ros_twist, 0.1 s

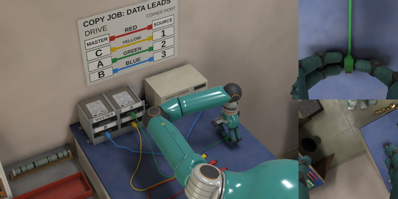R 334 -163 324, 0 0 -100, 0 100 0, 126, tips 0 -75 146, 12 74 147, -12 74 147. L 469 86 -2, 0 1 -100, 90 43 0, 20, tips 0 19 128, 12 -17 130, -12 -18 130. Base. Camera -852 406 1290, 78 -1 -63, -4 -100 -4

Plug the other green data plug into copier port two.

right_twist: {linear: {x: 0.000, y: 0.000, z: 0.000}, angular: {x: 0.00, y: 0.00, z: 0.00}}
right_gripper: {position: 0.126}
right_thumb: {thumb_x: 0.000, thumb_y: 0.000, thumb_z: 0.000}
right_index: {index_x: 0.000, index_y: 0.000, index_z: 0.000}
right_middle: {middle_x: 0.000, middle_y: 0.000, middle_z: 0.000}
left_twist: {linear: {x: 0.000, y: 0.000, z: 0.000}, angular: {x: 0.00, y: 0.00, z: 0.00}}
left_gripper: {position: 0.021}
left_thumb: {thumb_x: 0.000, thumb_y: -0.029, thumb_z: 0.003}
left_index: {index_x: 0.000, index_y: 0.029, index_z: 0.000}
left_middle: {middle_x: 0.000, middle_y: 0.027, middle_z: -0.003}
cmd_vel: {linear: {x: 0.000, y: 0.000}, angular: {z: 0.00}}
